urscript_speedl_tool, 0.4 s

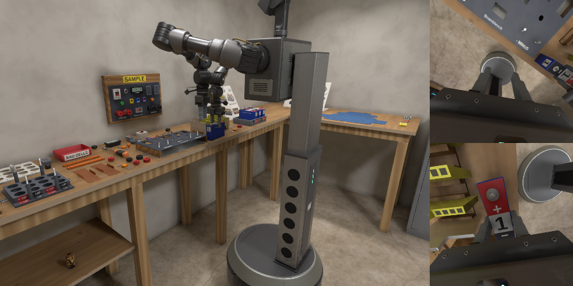R 5 389 1595, 0 100 0, 81 0 -58, 40. L -65 288 1382, 0 100 0, 32 0 95, 46. Base. Camera 1321, 0 30 95, 100 0 0

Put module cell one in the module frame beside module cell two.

speedl(in_tool([0.002, 0.002, -0.072, 0.00, 0.00, 0.00]), a=5) # right
rq_move(255) # right
speedl(in_tool([0.000, 0.000, 0.000, 0.00, 0.00, 0.00]), a=5) # left
rq_move(149) # left
set_base([0.000, 0.000, 0.000])
